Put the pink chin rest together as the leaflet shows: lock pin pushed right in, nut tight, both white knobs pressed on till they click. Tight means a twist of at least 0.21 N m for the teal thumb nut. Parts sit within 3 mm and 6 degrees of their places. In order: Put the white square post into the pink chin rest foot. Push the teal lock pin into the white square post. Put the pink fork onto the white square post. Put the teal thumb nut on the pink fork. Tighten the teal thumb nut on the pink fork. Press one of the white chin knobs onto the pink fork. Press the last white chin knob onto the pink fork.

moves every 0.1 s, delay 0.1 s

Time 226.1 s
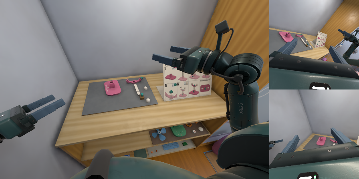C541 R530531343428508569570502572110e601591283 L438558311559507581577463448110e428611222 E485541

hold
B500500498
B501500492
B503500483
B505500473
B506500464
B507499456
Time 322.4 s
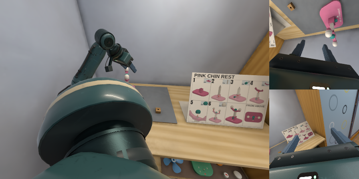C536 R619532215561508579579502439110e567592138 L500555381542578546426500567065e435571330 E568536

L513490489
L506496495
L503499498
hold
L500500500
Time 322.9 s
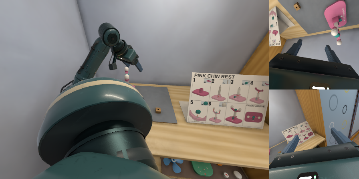C536 R619532215561508579579502439110e567592138 L504551377542578546426500567079e437567335 E568536

hold
hold
hold
hold
hold
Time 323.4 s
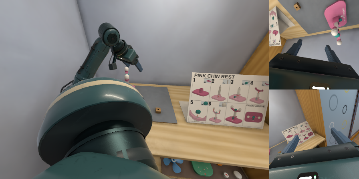C536 R619532215561508579579502439110e567592138 L504551377542578546426500567079e437567335 E568536

hold
hold
hold
hold
hold
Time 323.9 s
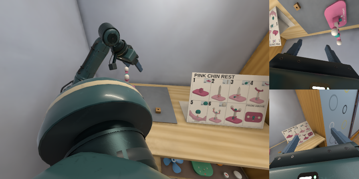C536 R619532215561508579579502439110e567592138 L504551377542578546426500567079e437567335 E568536

done
